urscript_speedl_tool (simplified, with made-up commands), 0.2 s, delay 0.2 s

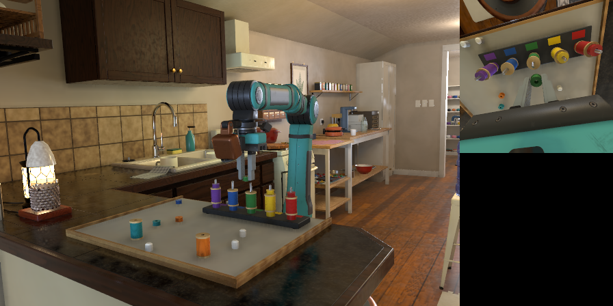R 40 193 1075, -1 100 0, 80 0 -60, 22. Camera 337, 0 12 99, 100 4 0

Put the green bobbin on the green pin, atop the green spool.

speedl(in_tool([0.001, 0.002, 0.008, 0.00, 0.00, 0.00]), a=5)
rq_move(254)
